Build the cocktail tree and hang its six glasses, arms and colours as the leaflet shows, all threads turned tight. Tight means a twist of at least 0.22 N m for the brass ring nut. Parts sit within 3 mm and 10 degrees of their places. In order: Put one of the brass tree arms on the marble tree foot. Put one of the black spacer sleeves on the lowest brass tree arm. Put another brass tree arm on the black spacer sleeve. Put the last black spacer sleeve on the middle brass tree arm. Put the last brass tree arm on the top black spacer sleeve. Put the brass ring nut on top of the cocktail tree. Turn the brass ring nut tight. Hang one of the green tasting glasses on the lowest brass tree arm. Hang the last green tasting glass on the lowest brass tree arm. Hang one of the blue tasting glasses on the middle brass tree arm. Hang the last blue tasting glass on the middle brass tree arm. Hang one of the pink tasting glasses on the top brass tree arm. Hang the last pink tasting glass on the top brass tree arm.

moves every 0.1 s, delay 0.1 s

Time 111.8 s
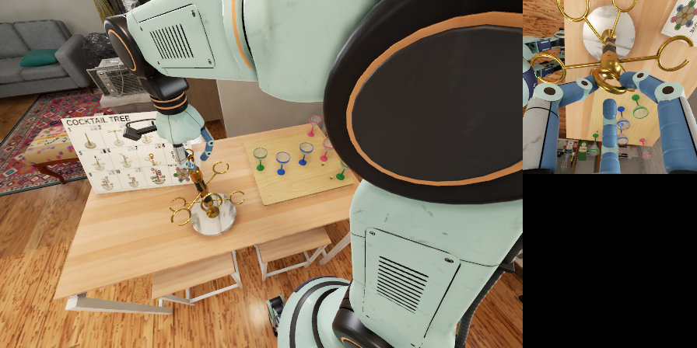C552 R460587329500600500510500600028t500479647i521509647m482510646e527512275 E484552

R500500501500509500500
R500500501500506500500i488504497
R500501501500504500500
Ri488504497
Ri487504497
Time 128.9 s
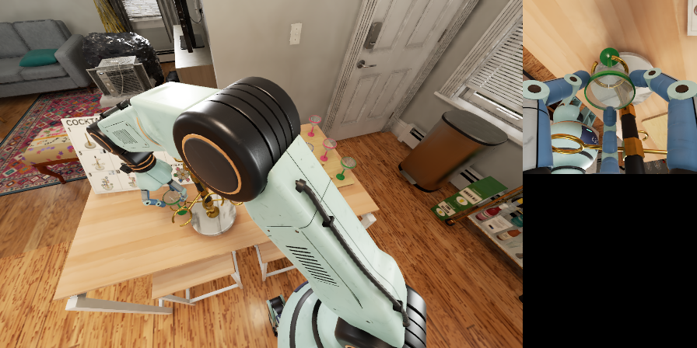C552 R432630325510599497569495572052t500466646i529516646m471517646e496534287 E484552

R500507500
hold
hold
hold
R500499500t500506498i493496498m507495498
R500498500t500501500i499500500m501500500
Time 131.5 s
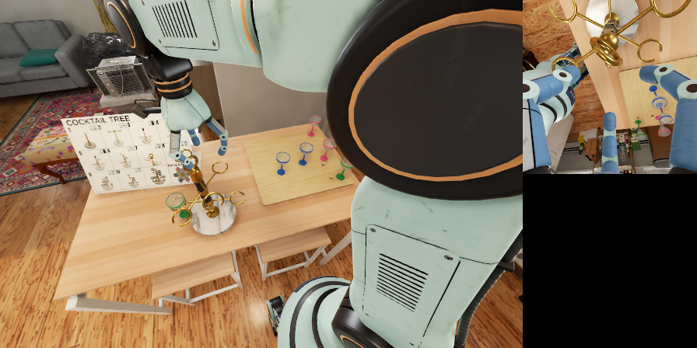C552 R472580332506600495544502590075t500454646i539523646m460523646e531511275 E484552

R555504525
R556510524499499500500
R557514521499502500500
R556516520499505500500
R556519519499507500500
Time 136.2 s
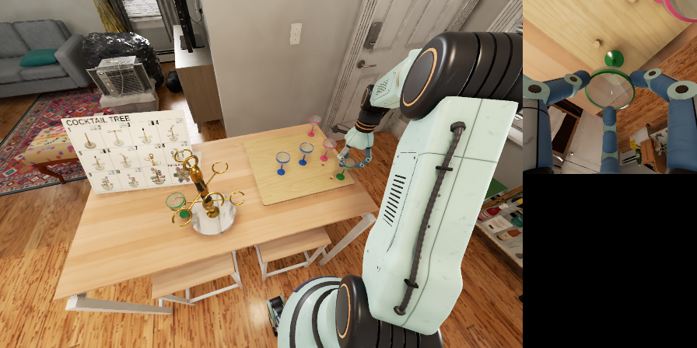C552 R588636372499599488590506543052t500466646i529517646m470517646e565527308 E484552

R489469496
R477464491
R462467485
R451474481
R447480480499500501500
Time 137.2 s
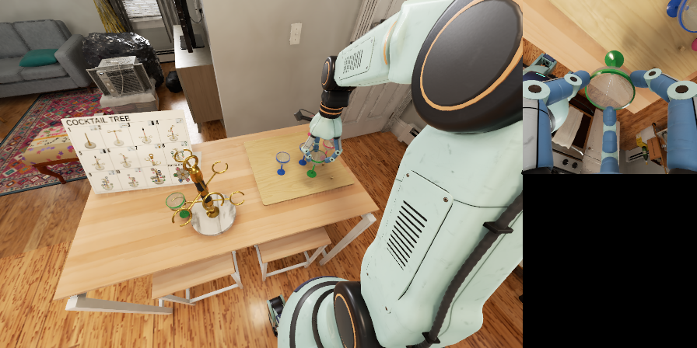C552 R542611355500599489590505543052t500466646i529517646m470517646e548511283 E484552

R443489479
R444490479
R443491478
R442492478499500502500
R443494479
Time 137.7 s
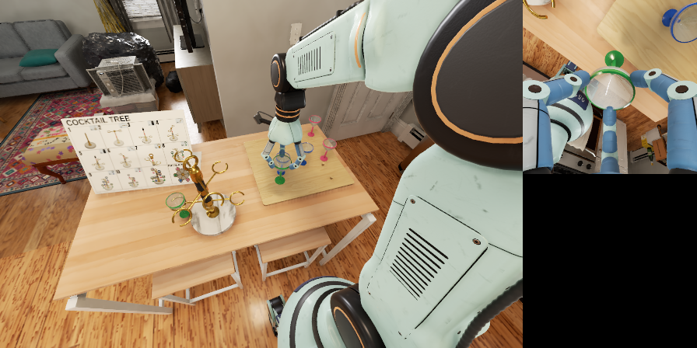C552 R512606342500599488590505544052t500466646i529517646m470517646e542509275 E484552

R444497479
R445503479
R449509480
R462511485
R476510491
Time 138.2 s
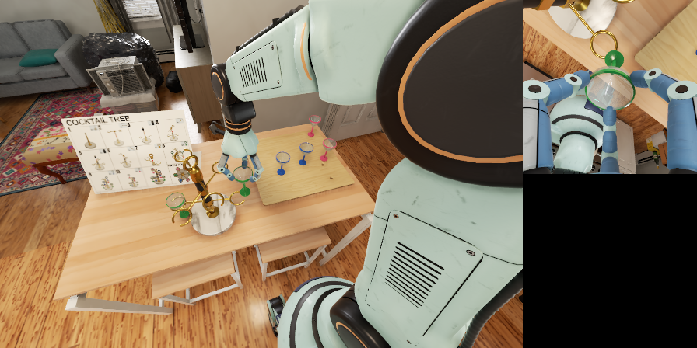C552 R485608332500599488590505544052t500466646i529517646m470517646e535511276 E484552

R488506496
hold
hold
hold
R500505500501500501500
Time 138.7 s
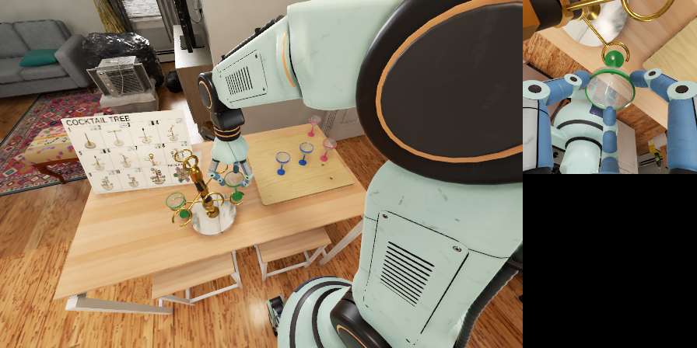C552 R482609330499599488590506544052t500466646i529517646m470517646e534511277 E484552

R501510499503500501500
R501513499
R500516500
R499523501
R500530500
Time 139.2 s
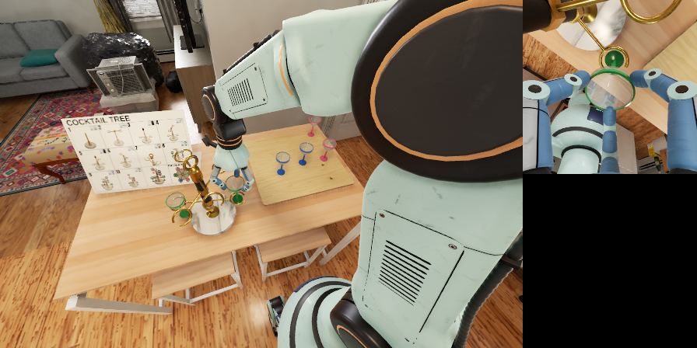C552 R482618330498600490590506544052t500466646i529517646m470517646e532512279 E484552

R500532500
R500530500
R500523500
R500515500
R500507500
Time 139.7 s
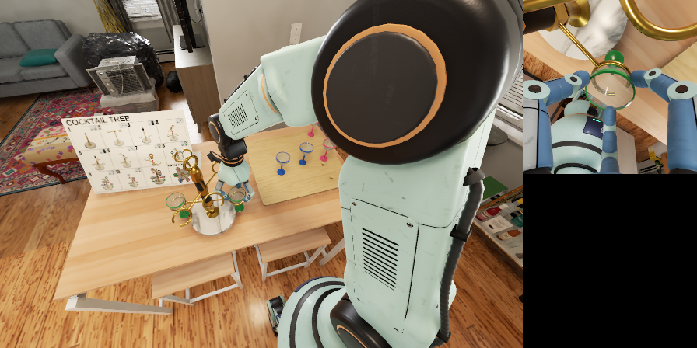C552 R482631330498600490590506544052t500466646i529517646m470517646e528515284 E484552

hold
R501502500i487492496m514494496
hold
Rt500509497i490494497m511495497
Rt500503499i497498499m504498499
R501501500t500499500i501501500m499500500
Rt500497500i502502500m497502500
Rt500496500i504503500m496503500
Rt500492500i507505500m493505500
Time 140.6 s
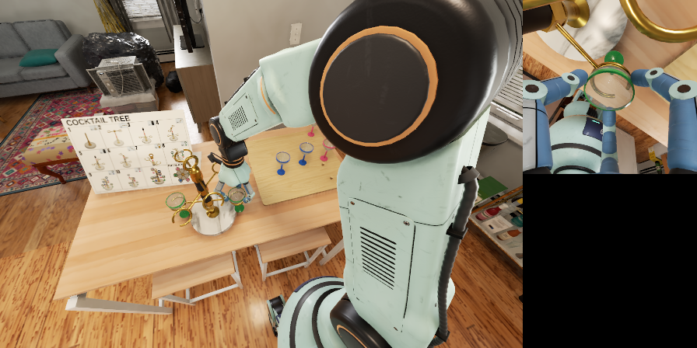C552 R482632330498600490590506544058t500462646i532518646m468518646e528515284 E484552

hold
Rt500496500
R500498500t500497500i504502500m497502500
R500490501i503501501
R501480503i502501501
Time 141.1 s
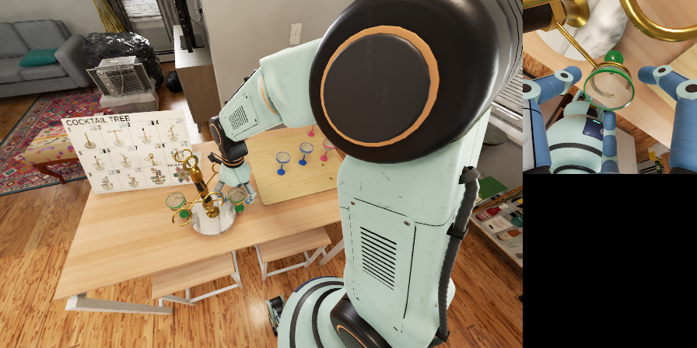C552 R482630330498600491590506544074t500455646i539523646m462522646e528515283 E484552

R507472509500499500500
R516470516500498500500
R527480529501498500500m499501501
R536494540503499499500
R540504545504500498500
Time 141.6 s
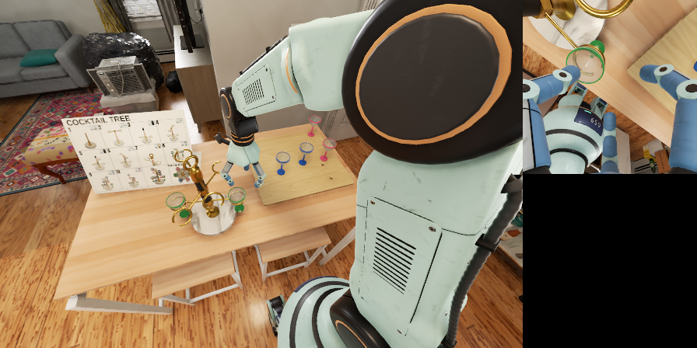C552 R493619343498600492589505546076t500454646i540523647m460523647e534513283 E484552

R541508546504501498500
R540511545504501499500
R540512545505501499500
R540511544
R537511542503501499500
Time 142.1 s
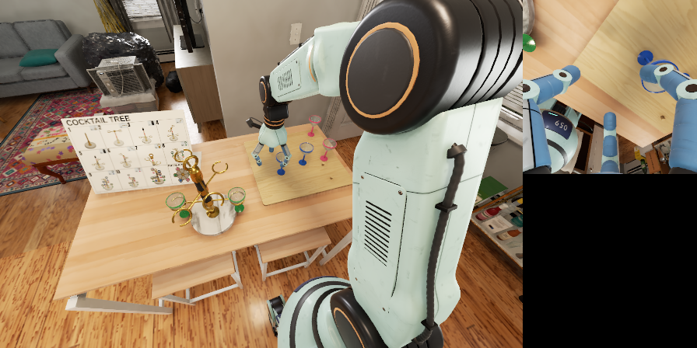C552 R515624368499600498589502545076t500454646i540523647m460523647e538519296 E484552

R528509532
R519506521
R509503510
hold
R500501500
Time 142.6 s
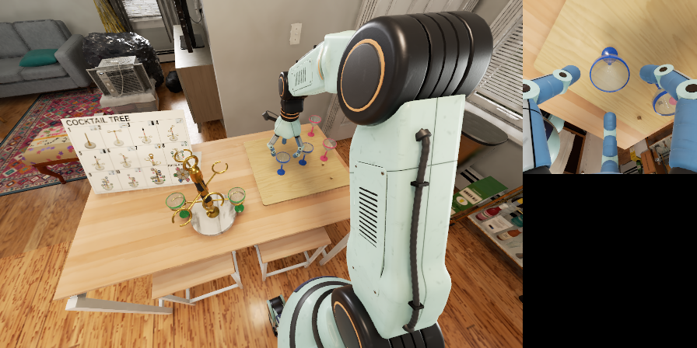C552 R524627378500600500590500544076t500454646i540523647m460523647e540523303 E484552

hold
R500501500
R499507501
R498514501500500499500
R498517501
R499517500
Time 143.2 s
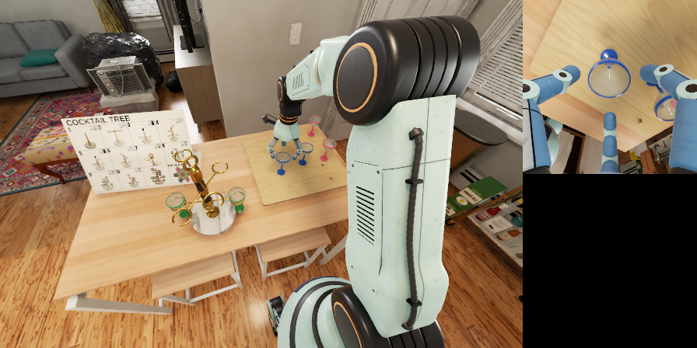C552 R524632378501600500590499544076t500454646i540523647m460523647e539524305 E484552

R500515500
R500512500
hold
hold
R500500499
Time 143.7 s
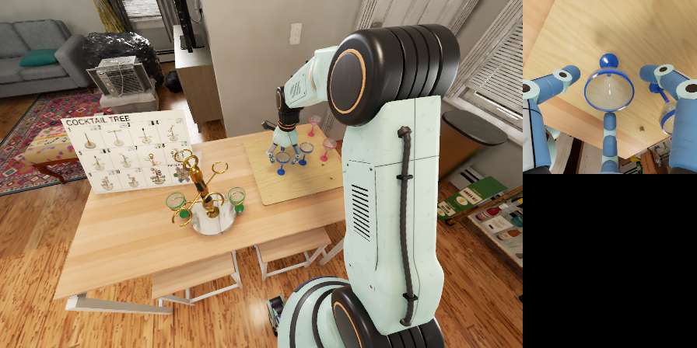C552 R524637378501600500590499544076t500454646i540523647m460523647e539526307 E484552

hold
Rt500506500i495497500m505497500
Rt500512500i490494500m510494500
Rt500512500i489494500m511494500
Rt500501500i497498499m503498499
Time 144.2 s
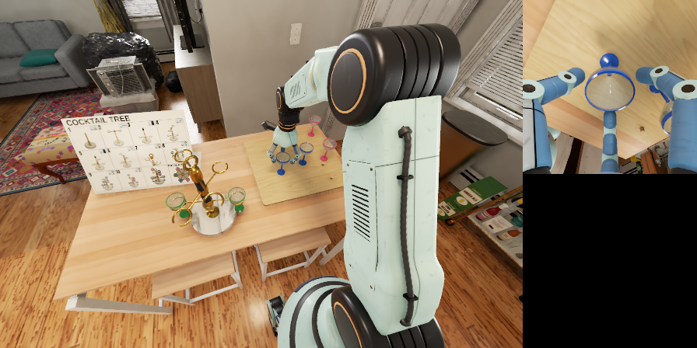C552 R524637378501600500590499544058t500464646i532519647m468519647e539526307 E484552

Rt500505499i492495498m508495498
Rt500510497i487493496m513492496
Rt500513497i484491495m516491495
hold
hold
